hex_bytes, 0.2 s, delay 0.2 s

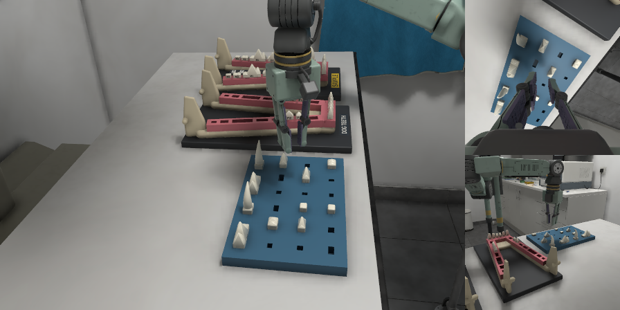R 86 420 740, 1 100 1, 97 -1 26, 22. Camera 538, -4 52 85, 100 7 0

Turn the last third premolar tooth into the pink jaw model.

5BC7CF8B17F27F39CBD19
